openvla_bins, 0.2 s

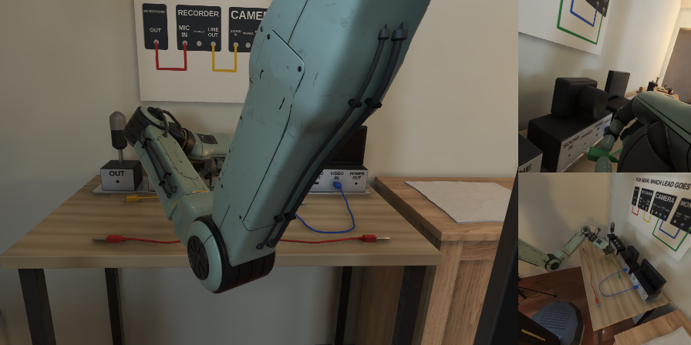R -92 0 919, 12 65 75, 89 -40 20, 1, tips 23 40 128, 26 68 131, 8 53 77, -13 51 68. Base. Camera 1163, 3 -95 -30

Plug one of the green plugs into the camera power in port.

167 139 134 136 159 130 0 128 128 128 128 128 128 128 128 128 128 128 128 128 128 128
